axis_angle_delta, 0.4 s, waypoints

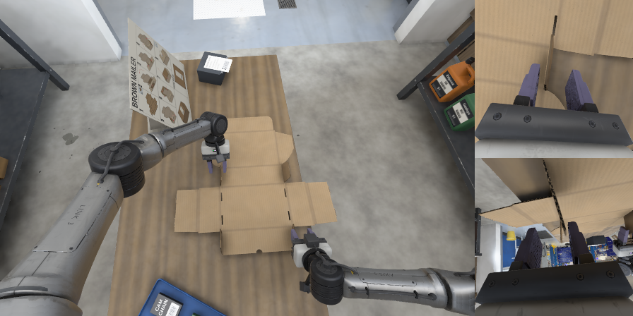R 256 -196 906, 59 7 -81, -12 99 1, 40. L 480 91 863, -61 -8 -79, -12 99 0, 40. Base. Head 3 68. Camera 217 3 1617, 38 2 -93, 6 -100 0

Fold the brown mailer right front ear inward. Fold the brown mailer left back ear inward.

right position: -2.5 -0.1 -4.5; rotation: 0.06 -0.99 0.08 5.7
left position: -0.3 0.0 -0.7; rotation: 0.80 -0.60 0.02 0.4
base: 0.0 0.0 0.0
head: -0.1 -0.2
